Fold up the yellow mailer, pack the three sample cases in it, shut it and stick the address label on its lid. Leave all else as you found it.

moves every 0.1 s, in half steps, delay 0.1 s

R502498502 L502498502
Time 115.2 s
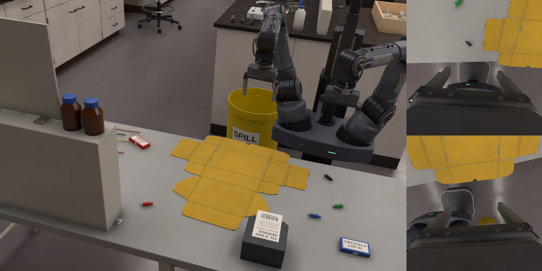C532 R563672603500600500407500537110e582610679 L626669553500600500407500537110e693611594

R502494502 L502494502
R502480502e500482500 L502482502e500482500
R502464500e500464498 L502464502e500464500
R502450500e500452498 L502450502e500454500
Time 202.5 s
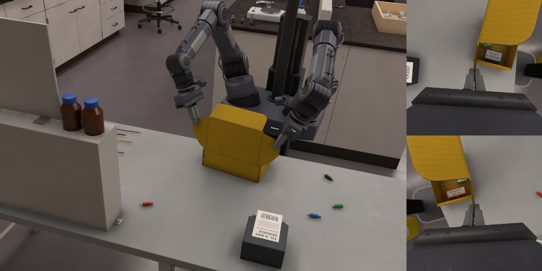C532 R503681559530591472433499426002e516597642 L570681527459591505516501599002e615597594

R528500520498580500500 L498504536500420502500
R530500516498578500500 L494504536500420502500
R534500512498580500500 L490504536500420502500
R534500510498578500500e578478517 L486504532500424502500e457488578
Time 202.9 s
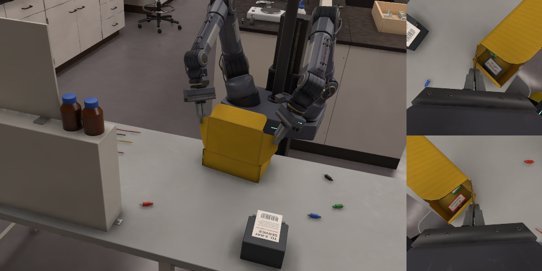C532 R509681563510591459404498474002e526590651 L569681534462590481460502592002e614590610

R534502504498578500500e596486501 L482506530500424502500e431500581
R534500500498572498512e604494489 L480506526502426502512
R522500500498544498500e570500489 L486504516502452502500
R510500500500518500500e530502494
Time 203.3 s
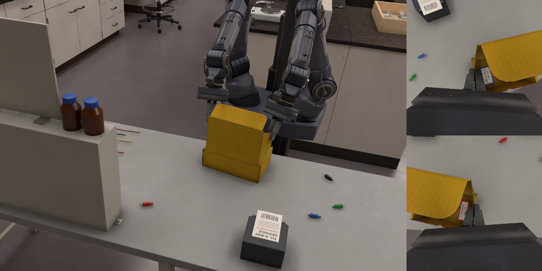C532 R514681563490590457402499520002e544588651 L566681539473590465423501563002e601591625

L500504502
hold
hold
R504496502500494500514 L498498506500504498514
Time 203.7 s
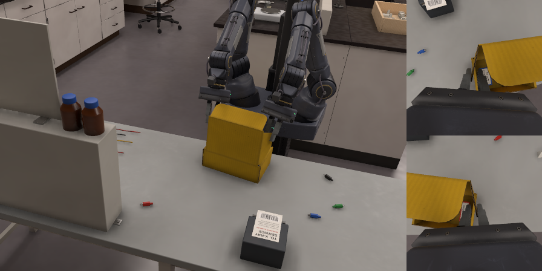C532 R515681563489590458402499522014e545588651 L566682539473590465422501562014e601591625

R514496502506470500500 L494498512504528494500
R520498504512446500514 L488498520508554490514
R518498504514444500500 L492496518508556490500
R514498506514452502500 L498496514506548490500
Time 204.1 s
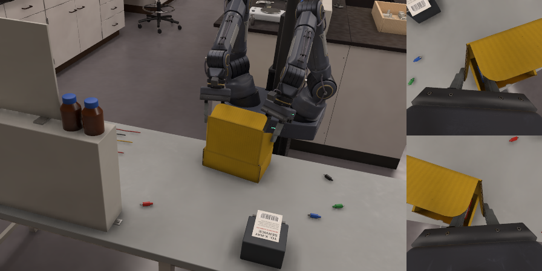C532 R517681563501593463400498493042e537588651 L564681542470593477443502582042e605590620

R512496508512460502500 L500498512506540490500
R510498508510462502510 L500498512506540490510
R508498508510460502500 L502498512504540490500
R506498508510460504500 L502498510504540490500e498506482
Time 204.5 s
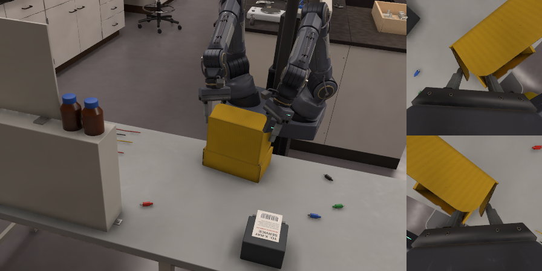C532 R519681565508595470405498469052e533589650 L564681543472595488465502594053e607590616

R506498508510460504500 L504498510504538490500e494506482
R504498508510460504500 L504498508502540490500e494506482
R500498508512448508500 L506496504502552486500e494510476
R496498506516436510483 L506496500500566482483
